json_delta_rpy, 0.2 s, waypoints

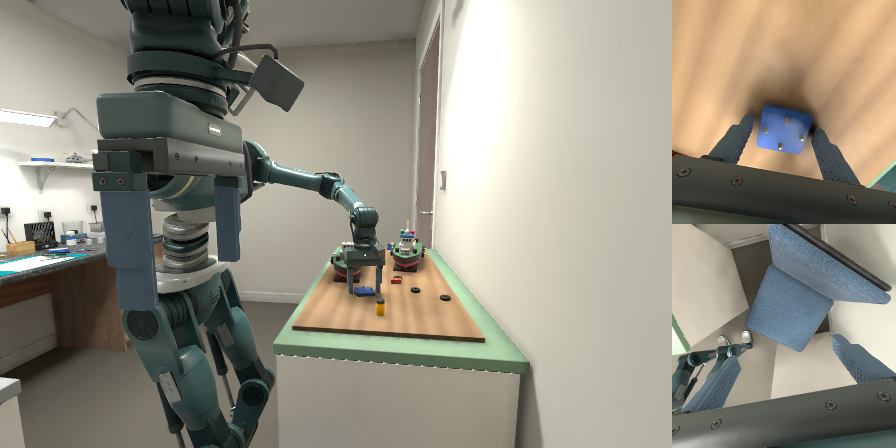R 355 -579 264, 0 0 -100, 0 -100 0, 110. L 474 54 26, 0 0 -100, -97 -25 0, 70. Base. Camera 502 -806 330, -13 98 -13, 99 13 0

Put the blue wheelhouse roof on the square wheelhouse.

{"left": {"grip": 0.23}, "base": {"forward": 0.1, "left": 0.0, "turn_left": 0.0}}
